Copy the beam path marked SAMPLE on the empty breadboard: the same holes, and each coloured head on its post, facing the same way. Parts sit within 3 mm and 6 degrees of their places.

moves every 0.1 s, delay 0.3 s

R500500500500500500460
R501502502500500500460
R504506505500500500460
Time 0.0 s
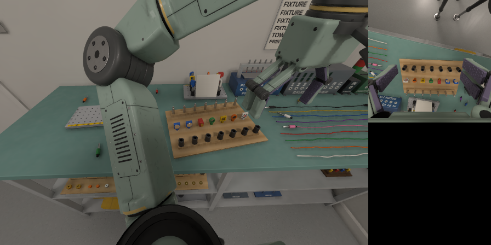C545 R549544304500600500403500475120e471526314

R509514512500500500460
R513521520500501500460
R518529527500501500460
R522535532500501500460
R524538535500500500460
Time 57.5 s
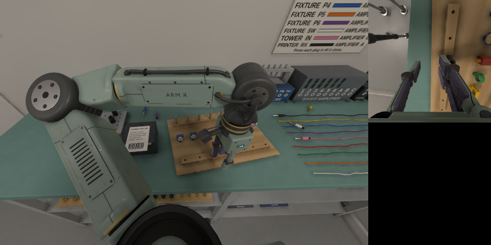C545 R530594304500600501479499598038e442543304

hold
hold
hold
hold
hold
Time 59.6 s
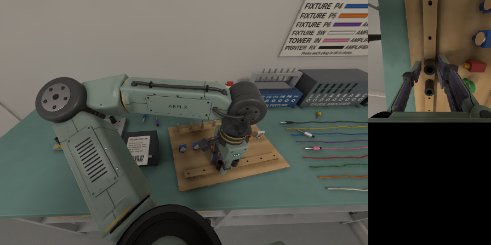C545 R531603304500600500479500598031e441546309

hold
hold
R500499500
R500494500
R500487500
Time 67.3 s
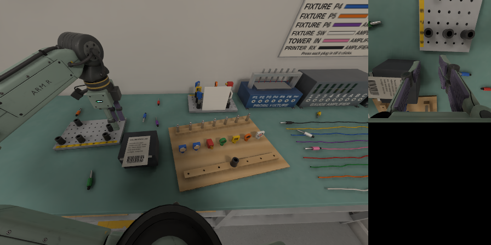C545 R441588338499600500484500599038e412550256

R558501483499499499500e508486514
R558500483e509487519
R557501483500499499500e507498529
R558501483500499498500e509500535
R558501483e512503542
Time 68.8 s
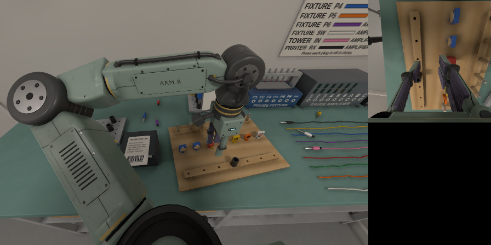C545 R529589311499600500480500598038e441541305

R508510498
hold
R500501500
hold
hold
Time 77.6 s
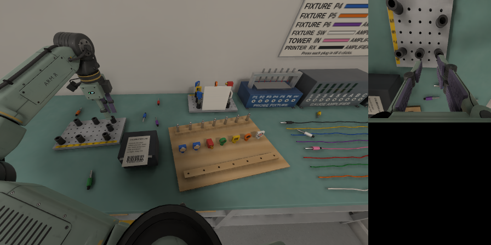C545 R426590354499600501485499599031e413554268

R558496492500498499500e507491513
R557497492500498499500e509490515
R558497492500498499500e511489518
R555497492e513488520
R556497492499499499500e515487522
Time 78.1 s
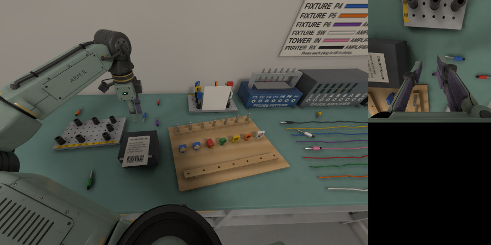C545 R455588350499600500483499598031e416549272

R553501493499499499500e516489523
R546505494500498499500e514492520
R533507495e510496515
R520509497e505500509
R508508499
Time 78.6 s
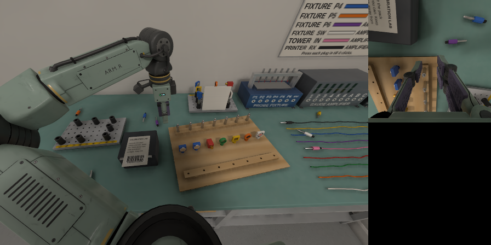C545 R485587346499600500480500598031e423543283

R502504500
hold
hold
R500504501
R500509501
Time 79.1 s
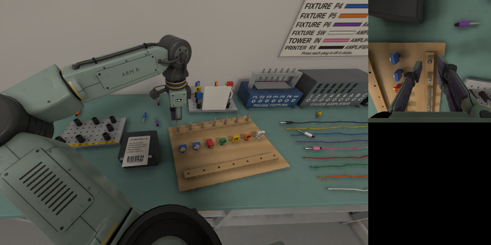C545 R494591345500600500479500598031e426542287

R501517500
R501521499
R500519500
R500513500e499503500
R500506500
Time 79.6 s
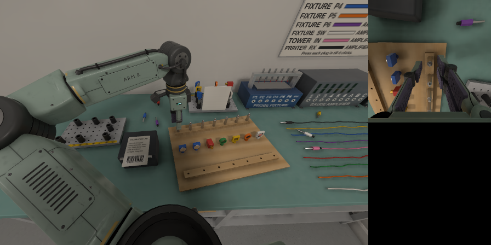C545 R495596345500600500479500598031e425544288

hold
hold
R500500500500500500469
hold
hold
hold
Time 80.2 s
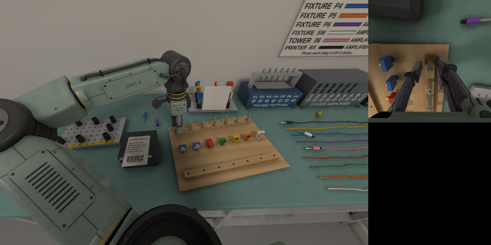C545 R495600345500600500479500598031e424546288

hold
hold
hold
hold
R500499500
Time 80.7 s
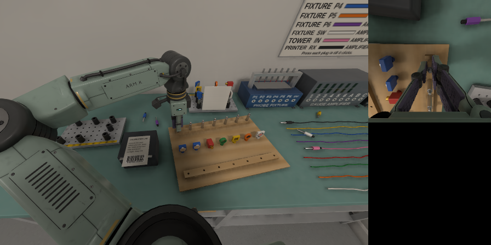C545 R495600345500600500479500598009e424546288

R500494500
R500486500
R498474500
R493464499e503486493
R481458498500501500500e499486485
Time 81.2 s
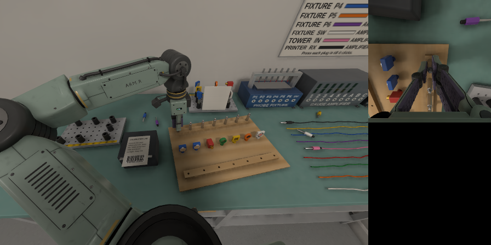C545 R495599345500600500479500598009e424546288

R468460496e493491478
R455471494500501500500e487500473
R446483493500501500500e483507469
R443495493e482513470
R440500493499501501500e483515470
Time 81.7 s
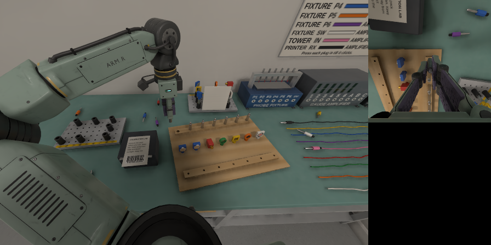C545 R485580343500600501480499598009e424540282

R441503493499502501500e485515471
R441503493e488511471
R441502493500501501500e493500467
R442502493500501501500e496497470
R441502492e496503475
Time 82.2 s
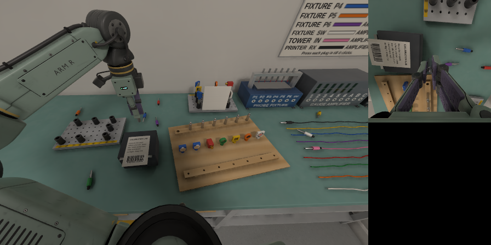C545 R455578340501600500482500598009e415547267

R442502493500501500500e498500478
R442502493500502501500e500495480
R442502493e500497485
R442502493500501501500e498504491
R442503493500501500500e498506495
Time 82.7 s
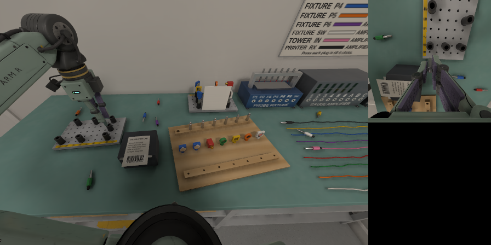C545 R425579336501600500484501599009e412548253

R443503493e498506499
R443504493500501501500e498507502
R449508494e498507504
R457511495500501501500e498507505
R472512498e498507504
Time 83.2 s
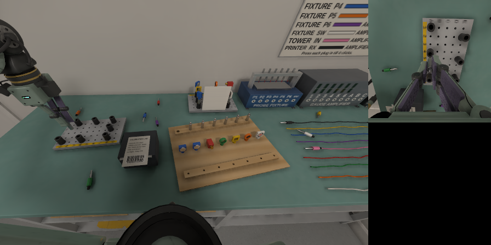C545 R395580332501600500486500599009e412549249

R485511500e498506502
R495507501
R499503500500501501500
hold
hold
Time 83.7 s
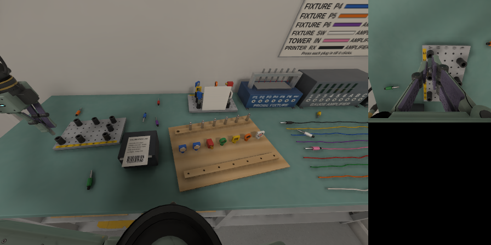C545 R379585330501600500487500599009e410552251

R501506501
R501511501
R501512500
R500508500
R500506500
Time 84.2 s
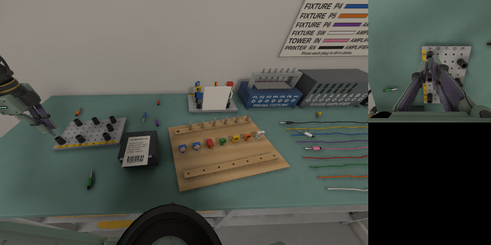C545 R379587330500600500488500599009e410553250

R500507500
R500511500
R500514500
R500514500e499505496
R500512500e499504497
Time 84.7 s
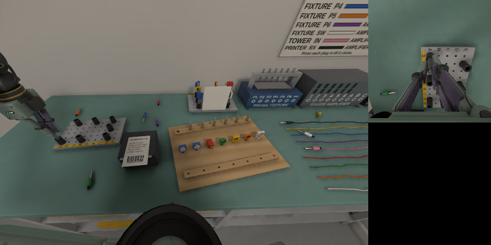C545 R379592330500600500488500599009e409556249

R500507500e500502497
hold
hold
hold
R500502500500500500519
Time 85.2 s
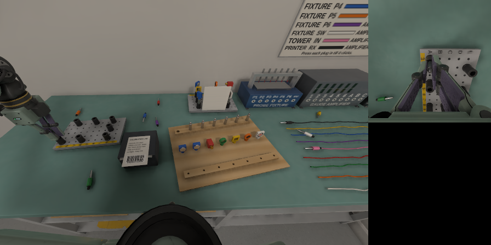C545 R379597330500600500488500599009e409558248

hold
hold
hold
hold
hold
R500497500
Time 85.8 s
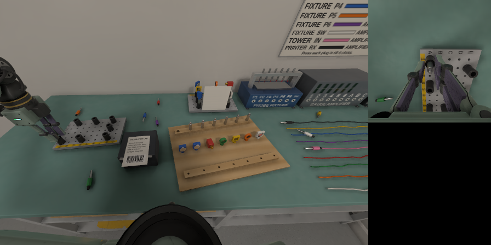C545 R379597330500600500488500599025e409558248

R500492500
R502482501
R505471501
R517470503500499500500e505483503
R536478505e504486498
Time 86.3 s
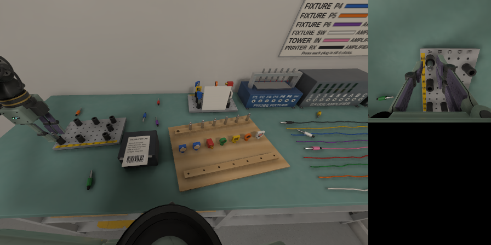C545 R379595330500600500488500599028e409558248

R552489507500499500500e503490494
R556496508e501496497
R558499508500499499500e501496501
R557500508500499499500e502495504
R557501508500499499500e503493507
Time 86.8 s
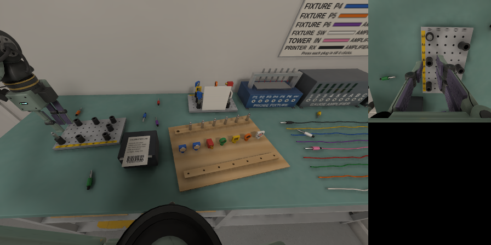C545 R396584333499600500487500599028e411551248

R558501508500499499500e503494511
R558501509500499499500e503493514
R558501509500499499500e504492517
R558501508500499499500e505492520
R559501508500499499500e507490523
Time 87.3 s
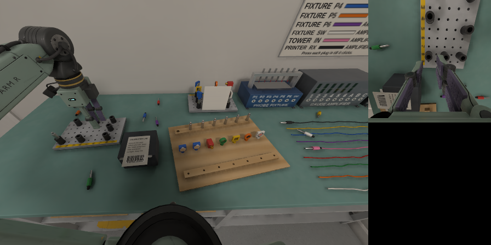C545 R425584337499600500485500599028e412548250

R558501508500499499500e509489525
R557500509500499499500e511488527
R556501509500499499500e512491531
R559501509500499499500e510501539
R557501508e512503540
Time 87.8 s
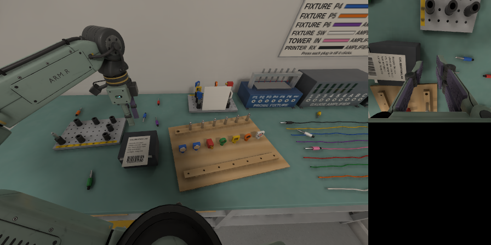C545 R455585341499600500483500599028e415543260

R557501508500499499500e516499539
R557500508e519503543
R558500508500499500500e522503544
R557502508500499500500e527497540
R558503508500498499500e530500541
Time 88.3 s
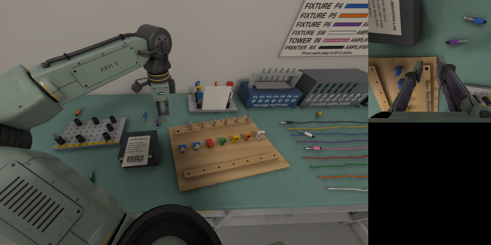C545 R485585345500600500481500598028e422541279

R552505507e528508540
R547508507e527508535
R534511505501500500500
R519511503
R508508502
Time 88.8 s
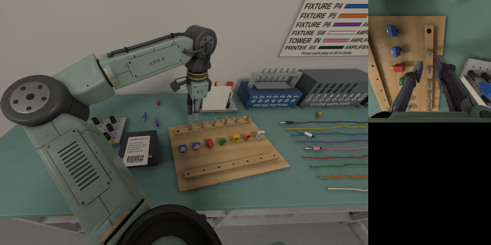C545 R513587349500600499479501598028e436542301

hold
hold
hold
hold
hold
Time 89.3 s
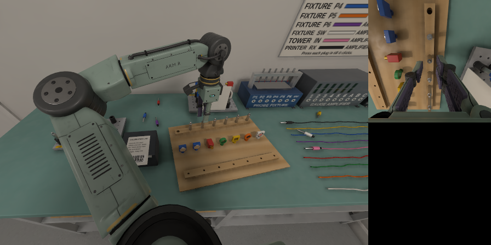C545 R521591350500600500479500598028e442543308

R500505500
R500510500
R500517500
R500521500
R500519500e497506501
R499513500
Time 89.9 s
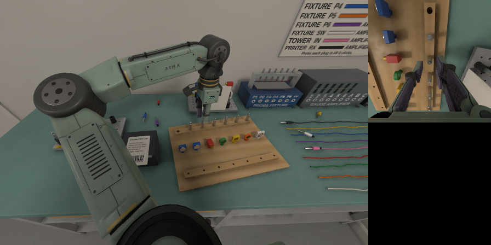C545 R521592350500600500479500598028e442544309

hold
R500502499
hold
hold
R500500500500499500472
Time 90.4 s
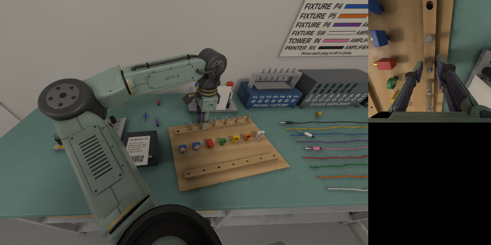C545 R521600350500600500479500598028e441548309

hold
hold
hold
hold
hold
hold
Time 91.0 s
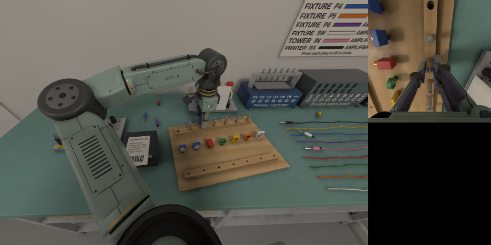C545 R521600350500600500478500598011e441548309

hold
R500499500
R500494500
R500487500
R498476500500501500500
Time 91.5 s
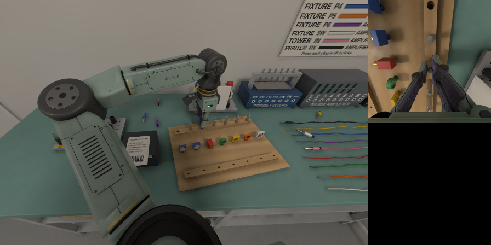C545 R521600350500600500478500598009e441548309

R494466500e501486493
R482459498e494484485
R469462495500501500500e486488478
R456472494e476497473
R448484492499501500500e471504470
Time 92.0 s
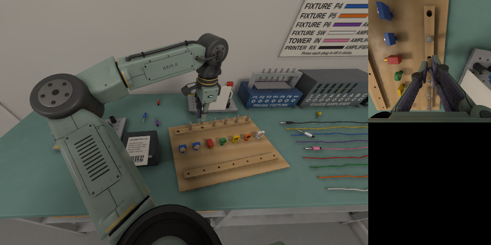C545 R519589350500600500479500598009e441544308

R445494492e470510469
R442498492499501501500e470513467
R443500492500502501500e474514468
R443501492e476512465
R444501492e481500459
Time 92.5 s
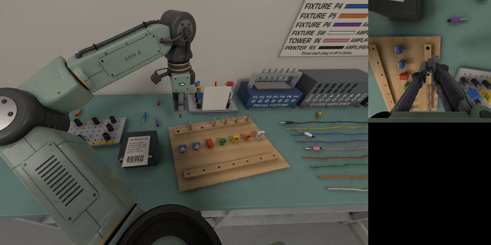C545 R495578346501600500481500598009e429543293

R443500492499501501500e484498459
R442500491e486502463
R443501492500501500500e490498463
R442501492500501500500e492497464
R443500492e493501470
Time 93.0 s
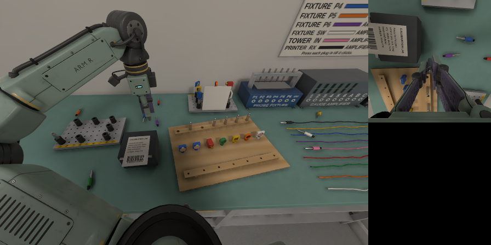C545 R465578342500600500483500599009e417547274

R444500492500501501500e497496472
R444500492500502501500e499495474
R443500492e498501480
R444501492e496507486
R443502492500501501500e496508489
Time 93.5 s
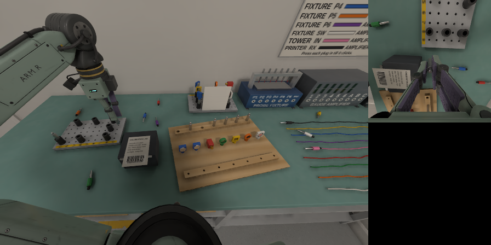C545 R435579338501600500485501599009e413547257

R445504492e497506492
R452509494500501501500e500499491
R462513495500501501500e501496492
R476514497e500500494
R489512499
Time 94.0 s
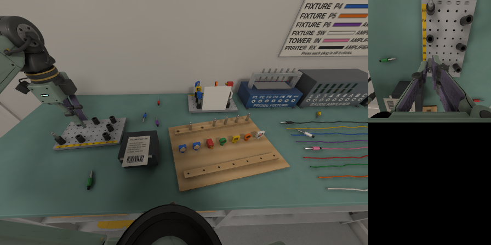C545 R406580334501600500487500599009e411550249

R497508500
hold
R501500501
hold
hold
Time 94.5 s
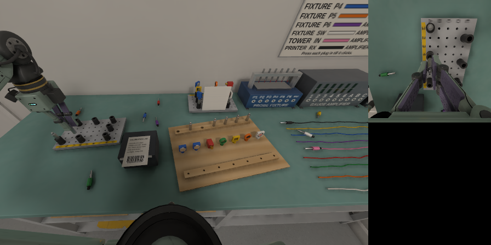C545 R398586332500600500488500599009e411550247

hold
R500506500
R500513500
R499515500
R499512500
R500512499
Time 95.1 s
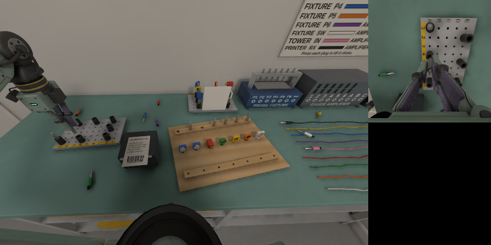C545 R398586333500600500488500599009e411550247

R500514499e499505496
R500515500e499505497
R501512500e499504497
R501508500
hold
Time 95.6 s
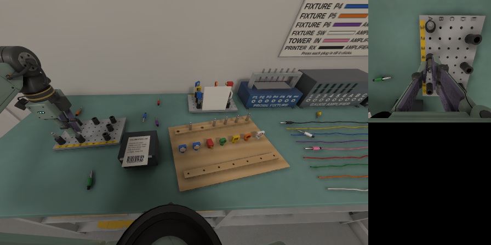C545 R398594332500600500488500599009e410554246

hold
R500501501500500499519
hold
hold
hold
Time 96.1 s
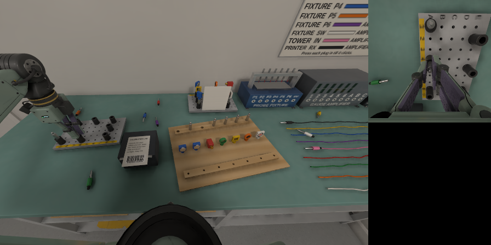C545 R398597332500600500488500599009e409555245

R500500500
hold
R500499500
R500494500
R501487500
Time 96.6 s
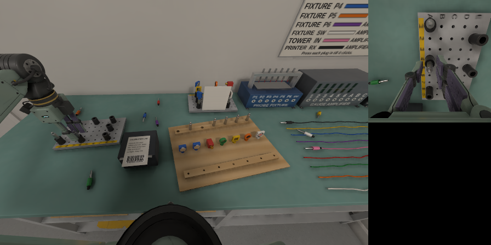C545 R398597333500600500488500599028e409555245

R504476500
R511468501e506481504
R529473504500499501500
R547485506
R557495508500499500500e503492506
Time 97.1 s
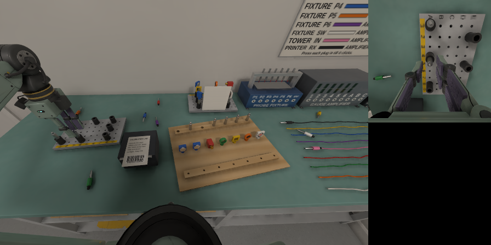C545 R399590333501600500488500599028e410553246

R560498508e504490509
R560500508500498499500e505489512
R560501508e505490516
R559501508500498499500e506490519
R559501508e507490522
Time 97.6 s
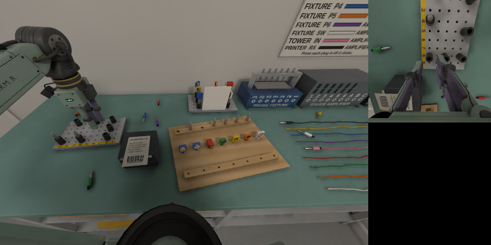C545 R424584336499600500486500599028e412546249

R560502509500499499500
R559501509500499499500e505502533
R559501508500498499500e507503537
R560501508
R560501508e513502542
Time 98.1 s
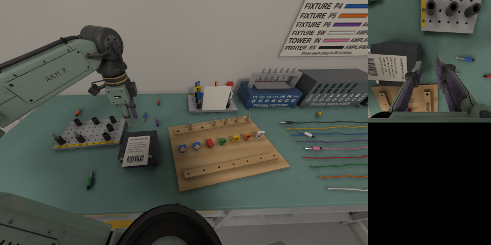C545 R455585340499600500483500599028e416541259

R559502508500499500500e516502543
R558503508500498499500e520499542
R557503508e522504544
R553506507500499499500e522507542
R544510507e521503533
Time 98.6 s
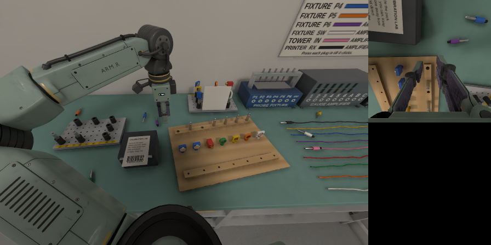C545 R485585344499600500481500598028e422541279

R529511504500499500500
R514510502
R505507501
hold
hold
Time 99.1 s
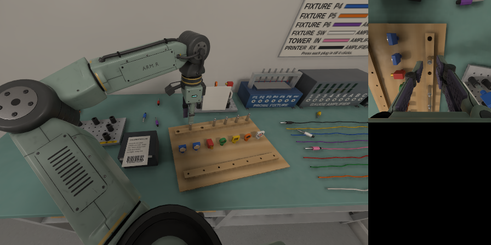C545 R507590347499600499479500598028e433542298

hold
R499504500
R500509500
R500516500
R500521500
R500519499
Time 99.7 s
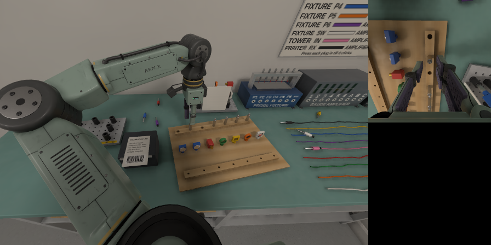C545 R508591348500600500479500598028e433543299

R500513500
R500506500
Re499498498
hold
hold
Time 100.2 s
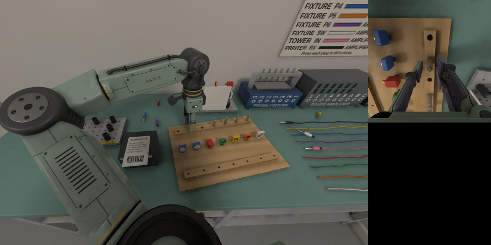C545 R508600347500600500479500598028e432547300

R500500500500500500472
hold
hold
hold
hold
